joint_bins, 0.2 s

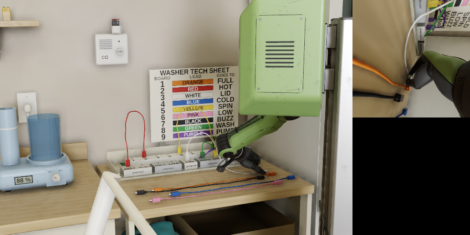R joints -21 51 68 -84 59, 111 -674 12, -78 -20 -59, 25 -97 0, 3, tips 15 33 124, 16 57 125, 7 44 71, -10 40 63. Torso joints 827. Base. Camera 30 1053 542, 22 -96 -19, -97 -23 -1

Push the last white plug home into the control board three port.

128 128 128 128 128 0 128 128 128 128 128 128 128 128 127 128 128 127 128 128 128 128
